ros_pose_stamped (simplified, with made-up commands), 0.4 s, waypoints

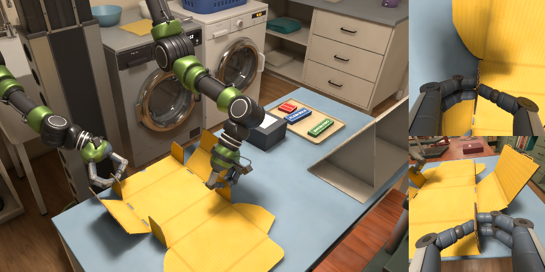R 402 -116 49, 85 1 -53, 1 -100 0, 0, tips 0 -8 128, 12 7 130, -12 7 130. L 613 112 45, -2 0 -100, 2 -100 0, 0, tips 0 8 128, 12 -7 130, -12 -7 130. Base. Camera 1108 -376 737, -62 52 -59, 65 76 -1
right_pose: {position: {x: 0.4018, y: -0.1155, z: 0.0494}, orientation: {x: -0.874, y: -0.006, z: -0.485, w: 0.003}}
right_gripper: {position: 0.0000}
right_thumb: {thumb_x: 0.0000, thumb_y: -0.0076, thumb_z: 0.1281}
right_index: {index_x: 0.0115, index_y: 0.0068, index_z: 0.1303}
right_middle: {middle_x: -0.0115, middle_y: 0.0073, middle_z: 0.1298}
left_pose: {position: {x: 0.6126, y: 0.1123, z: 0.0449}, orientation: {x: -1.000, y: -0.009, z: 0.008, w: 0.002}}
left_gripper: {position: 0.0000}
left_thumb: {thumb_x: 0.0000, thumb_y: 0.0077, thumb_z: 0.1279}
left_index: {index_x: 0.0115, index_y: -0.0066, index_z: 0.1297}
left_middle: {middle_x: -0.0115, middle_y: -0.0068, middle_z: 0.1298}
base: {forward: 0.0000, left: 0.0000, turn_left: 0.000}

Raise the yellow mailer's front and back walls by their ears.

right_pose: {position: {x: 0.4134, y: -0.1155, z: 0.0546}, orientation: {x: -0.924, y: -0.006, z: -0.382, w: 0.004}}
right_thumb: {thumb_x: 0.0000, thumb_y: 0.0059, thumb_z: 0.1177}
right_index: {index_x: 0.0115, index_y: -0.0056, index_z: 0.1230}
right_middle: {middle_x: -0.0115, middle_y: -0.0039, middle_z: 0.1230}
left_pose: {position: {x: 0.6013, y: 0.1114, z: 0.0523}, orientation: {x: -0.994, y: -0.007, z: -0.104, w: 0.004}}
left_gripper: {position: 0.0002}
left_thumb: {thumb_x: 0.0000, thumb_y: -0.0054, thumb_z: 0.1188}
left_index: {index_x: 0.0115, index_y: 0.0043, index_z: 0.1226}
left_middle: {middle_x: -0.0115, middle_y: 0.0052, middle_z: 0.1229}
base: {forward: 0.0000, left: -0.0001, turn_left: 0.000}
